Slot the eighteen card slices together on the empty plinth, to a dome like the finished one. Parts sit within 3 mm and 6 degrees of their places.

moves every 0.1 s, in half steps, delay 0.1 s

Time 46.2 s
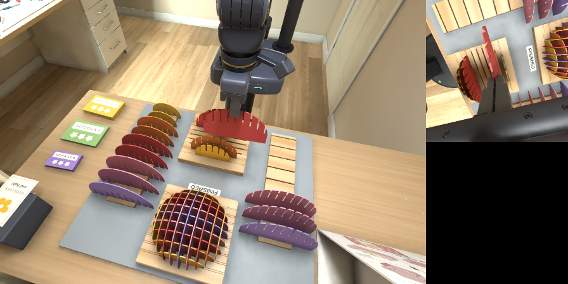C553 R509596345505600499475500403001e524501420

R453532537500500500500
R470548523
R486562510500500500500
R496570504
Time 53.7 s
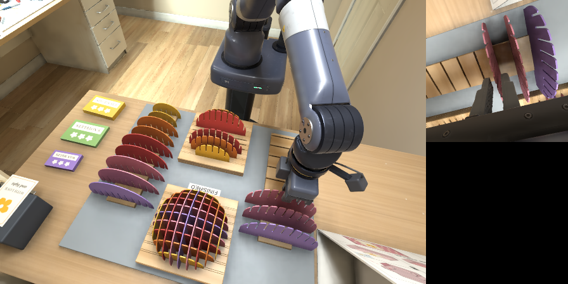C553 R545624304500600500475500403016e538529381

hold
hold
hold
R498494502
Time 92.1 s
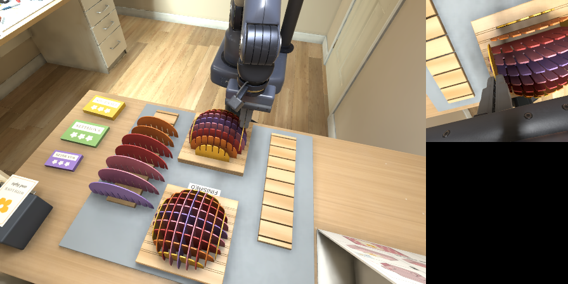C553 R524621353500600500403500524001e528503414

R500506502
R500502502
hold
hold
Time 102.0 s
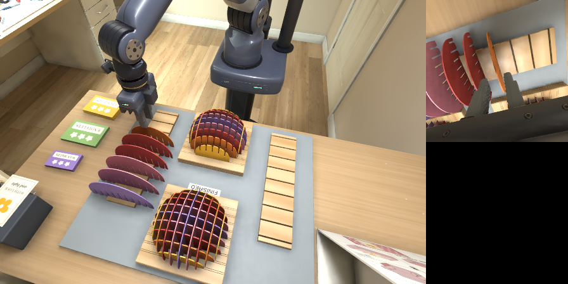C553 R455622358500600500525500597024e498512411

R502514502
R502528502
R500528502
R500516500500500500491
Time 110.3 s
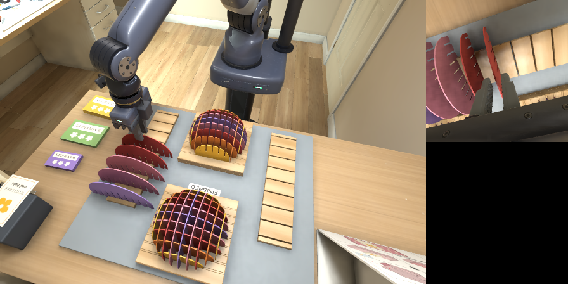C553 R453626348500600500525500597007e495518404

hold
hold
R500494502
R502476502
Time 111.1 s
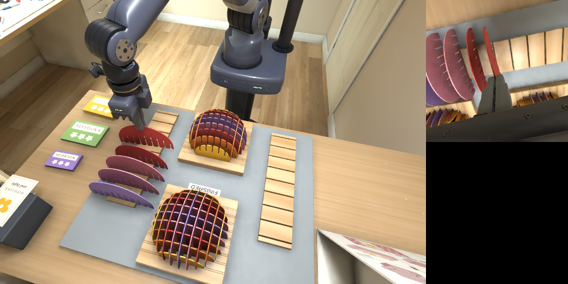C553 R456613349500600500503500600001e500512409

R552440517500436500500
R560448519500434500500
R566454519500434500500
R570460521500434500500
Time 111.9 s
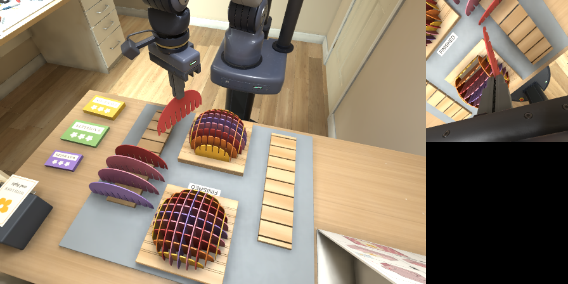C553 R485595356499600500417499556001e518500426

R570492521500440498500
R554504517500456498500
R536512511500474500500
R516510506500490500500
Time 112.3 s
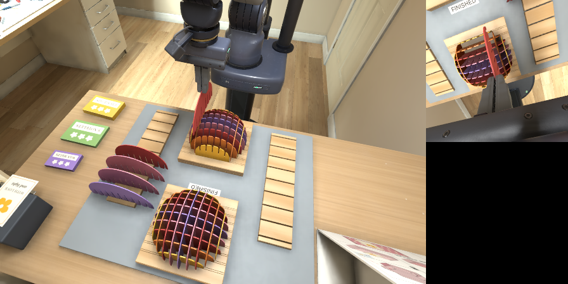C553 R498595360499600500403499525001e523498431

hold
hold
hold
R500508502
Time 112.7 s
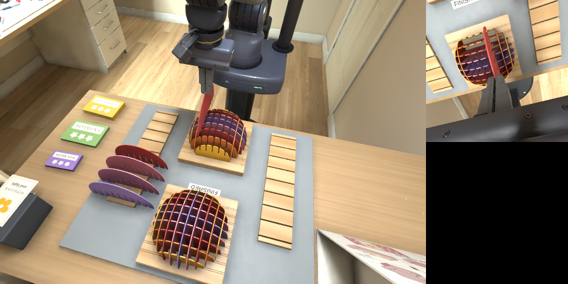C553 R498595360500600500403500525001e523498431

R500516502
R500520500
R498520500
R498526502
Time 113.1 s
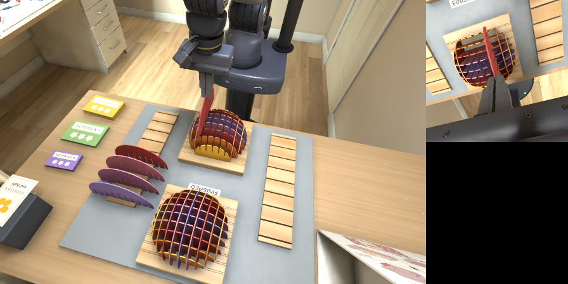C553 R498600360500600500403500525001e523498429

R500532502
R500536500
R500536500
R500536502
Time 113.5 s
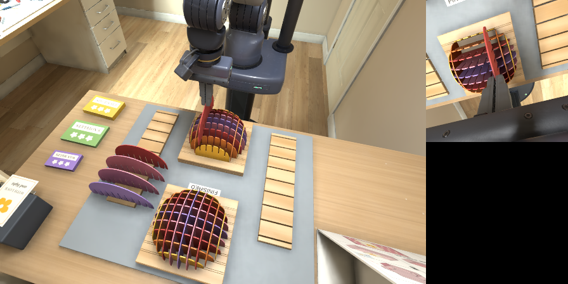C553 R498607360500600500403500525001e521499425

R500536502
R500536502
R500536502
R500524500
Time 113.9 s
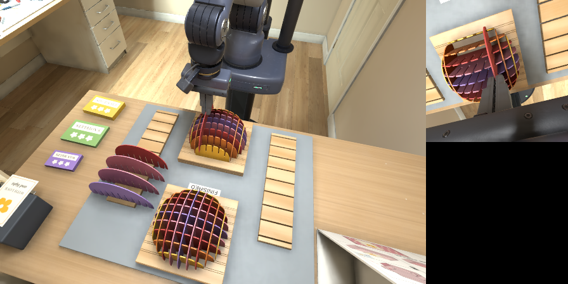C553 R498616360500600500403500525001e520501421

R498514500
hold
R500500502
hold
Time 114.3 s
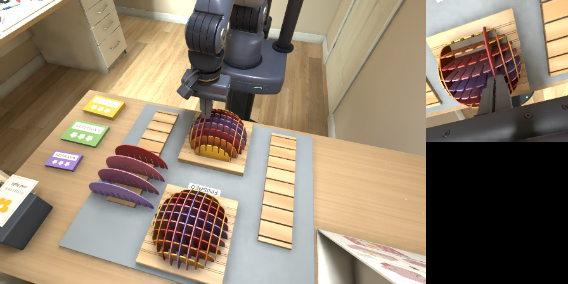C553 R498617360500600500403500525001e519502419

R500500502
R500500502500500500510
R500500502500500500507
hold
R498498500
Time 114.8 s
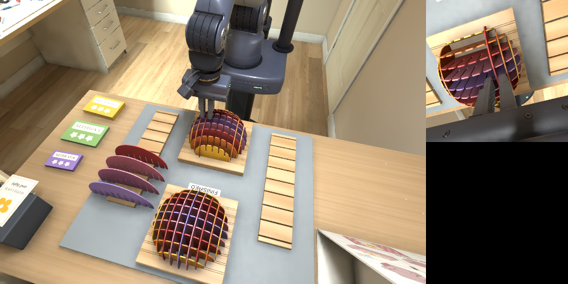C553 R498618360500600500403500525006e519502419

R498494500
R496480500500504500500
R492464498500514500518
R472458489500532500500
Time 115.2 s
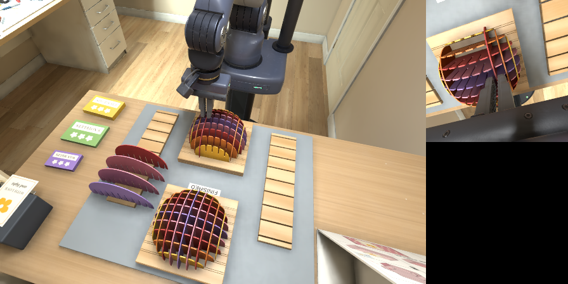C553 R497615360500600500404500527006e520501421

R452462479500550500500
R439474473500558498500
R431484469500562498500
R429492469500562500500
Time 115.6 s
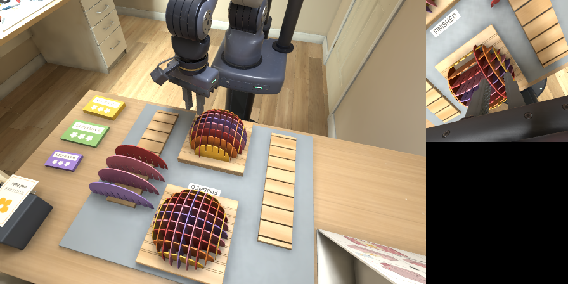C553 R486608355500600500421500561024e515503418

R427498468500562502500
R429502467500562500500
R429508469500562500500
R429514469500562500500
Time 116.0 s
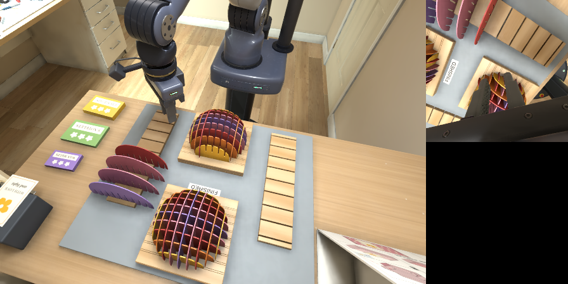C553 R469608347500600500463500593024e506509411

R431518469500562500500
R435526471500562500500
R441534475498558502500
R456540481498548502500
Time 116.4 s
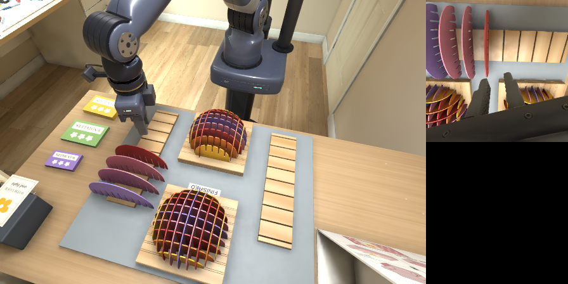C553 R456613341501600500504500600024e497517403

R474538489500532502500
R490522496500516500500
hold
hold
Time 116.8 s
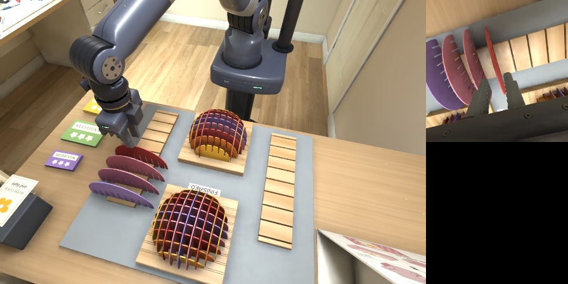C553 R450620338501600500525500597024e494521400

hold
R500500502
hold
R500508502
R500522502
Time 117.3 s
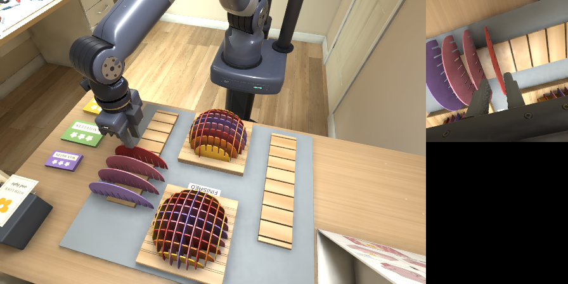C553 R450620339500600500525500597024e494521400

R500528502
R500522502
R502514502500500500492
R502508500
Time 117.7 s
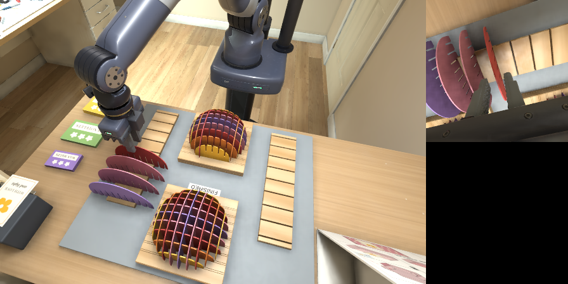C553 R450625339500600500525500597024e493523398

R500504500498500502480
R500500502
R500498502500500500500
R500498502
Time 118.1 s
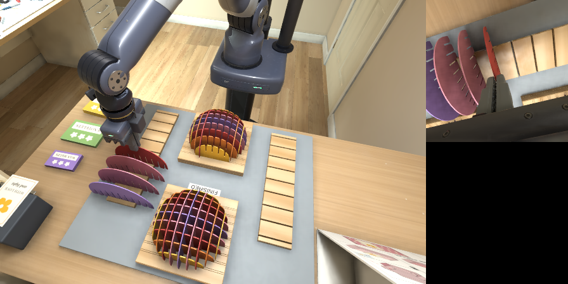C553 R450626338500600499525501597001e493523398

R500486502
R502464502
R508440504500488500500
R520420508500466500500
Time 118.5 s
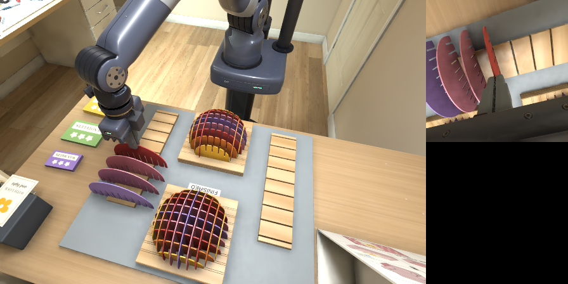C553 R451621338500600500523500597001e494521400

R538414513500450500500
R556420519500442500500
R570434521500442500500
R583444524500440500500
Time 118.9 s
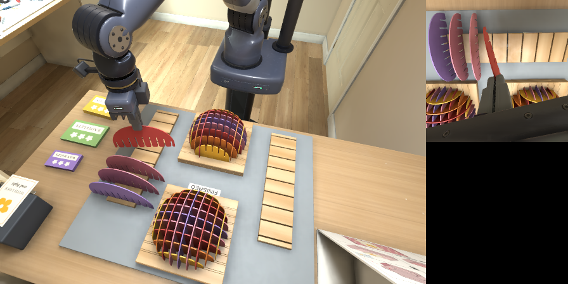C553 R463602342500600500479500598001e504511409

R587458526500442500500
R589466526500442500500
R593472526502442500500
R597480526502442500500
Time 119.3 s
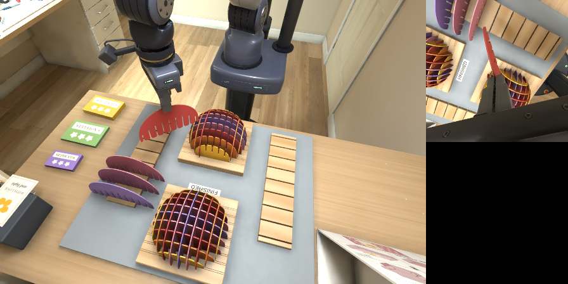C553 R480595346499600499443500582001e516503418

R597486528500440498500
R597492528500440498500
R593498528500444500500
R587504524500448500500
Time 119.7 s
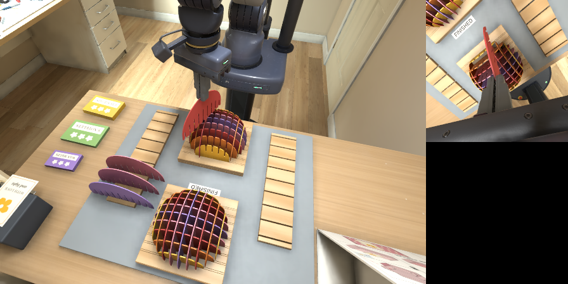C553 R504592353499600500410499545001e524498427

R568510521500460498500
R544518515502476498500
R524516507502488500500
hold
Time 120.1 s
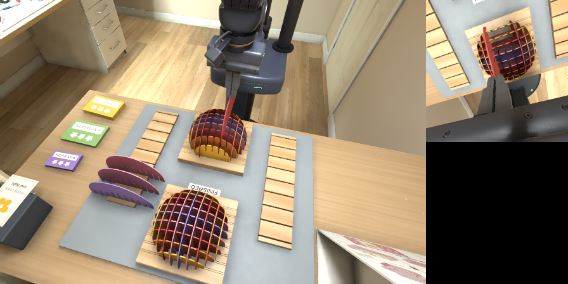C553 R515596356499600500403499524001e527498430

R502502502
hold
hold
R500506500
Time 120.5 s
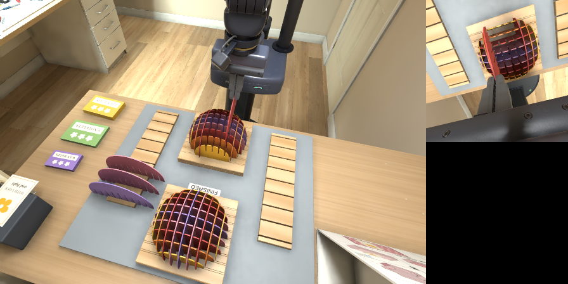C553 R515596356499600500403499524001e527498430

R500514498
R500518498
R500520500
R500526502
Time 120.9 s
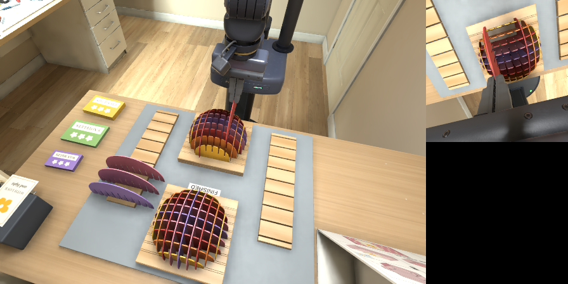C553 R515599355499600500403499524001e527498427

R500532502
R498536502
R498536500
R500536500
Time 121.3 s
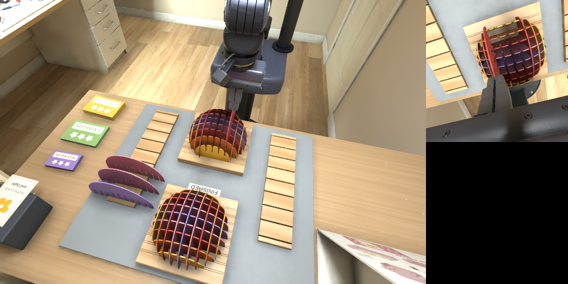C553 R515608355499600501403499524001e526500423

R500534502
R500534502
R500534502
R498526500
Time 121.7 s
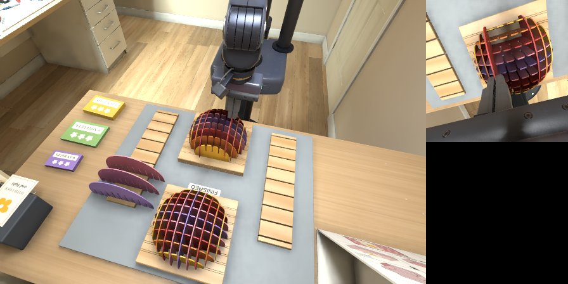C553 R515615355499600501403499524001e526501419

R498514502
R500504502
R500500502
hold
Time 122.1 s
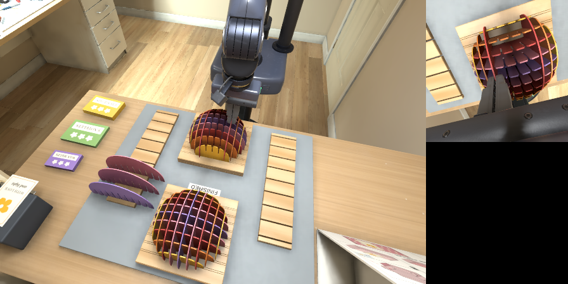C553 R515617355499600500403499524001e526502417

hold
R500498502498500500510
R500498502498500500507
hold
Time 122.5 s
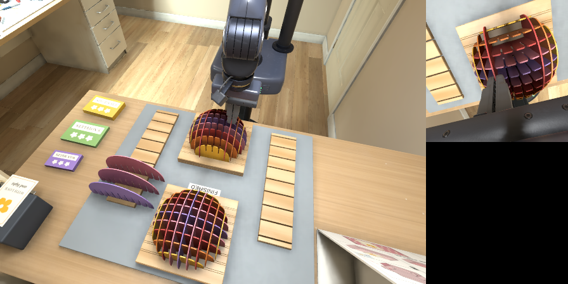C553 R515617355499600500403499524010e526502418

R498500500
R498490500500502500500
R496472500
R482462494500514500518
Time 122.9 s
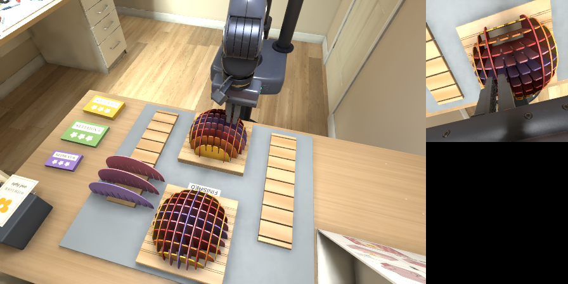C553 R515616355499600500403499525006e526501419

R458460485500532498500
R435466475500546498500
R421474470500552500500
R415484468500556500500
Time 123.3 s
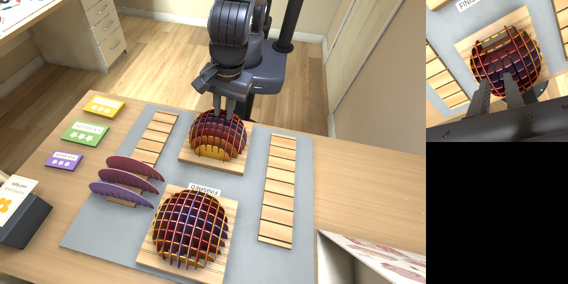C553 R505608351500600500413500549024e522502418

R411490466500558500500
R409496466500558500500
R409500466500558502500
R411504466500556502500
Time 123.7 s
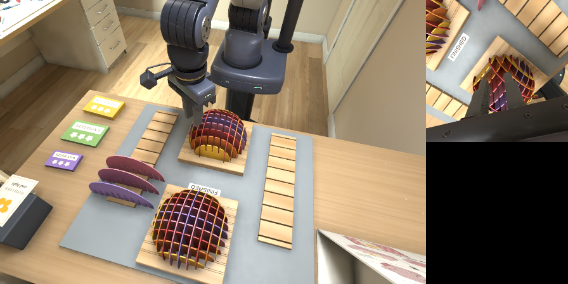C553 R482606342500600500447500585024e513507411

R411508466500558500500
R411512466500558500500
R413516466498558500500
R415522468498556502500
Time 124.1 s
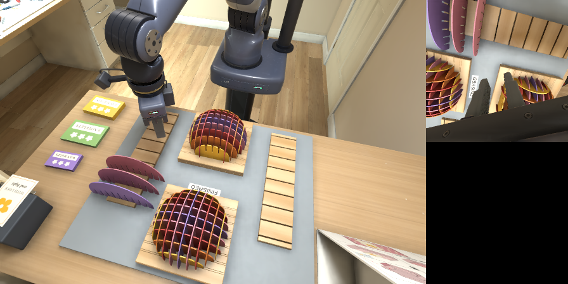C553 R465609336500600500484500599024e502516402

R421528472500554502500
R437534475500544500500
R458538485498530500500
R480528494498516502500
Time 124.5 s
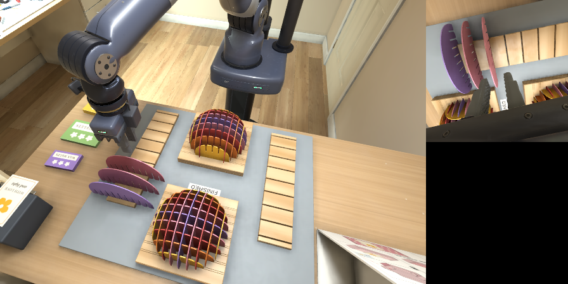C553 R450616329501600500521500598024e493526395

R494510500
hold
hold
hold
hold
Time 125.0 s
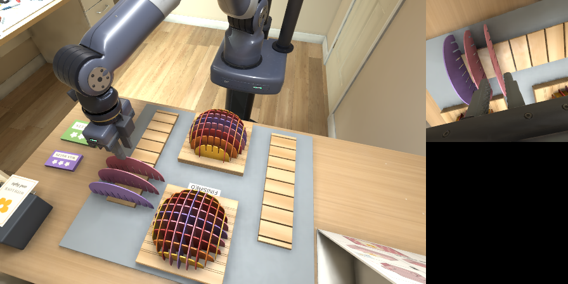C553 R448618329500600500525500597024e492527394

hold
R502498502
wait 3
R500514502
R500526502
R500526502
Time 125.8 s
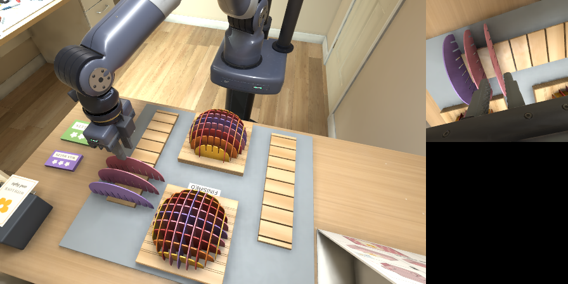C553 R448621329500600500525500597024e492528394

R500516502500500500492
R500510502
R502506502500500500479
hold
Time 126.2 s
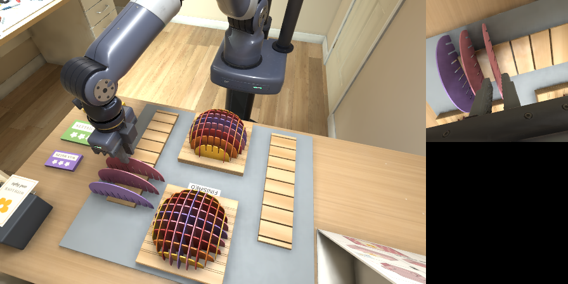C553 R448624329500600500525500597007e491529393

hold
R500498502
R500494502
R500476502
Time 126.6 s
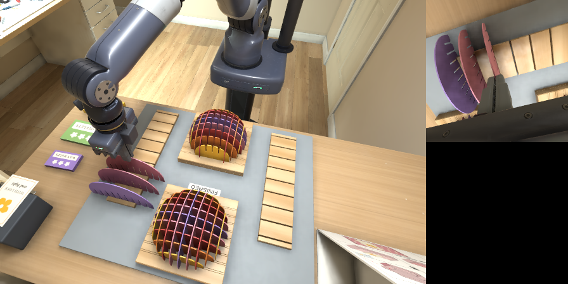C553 R448625329500600500525500597001e491529393

R502456502500496500500
R514436510500478500500
R528424519500458500500
R545424527500448500500
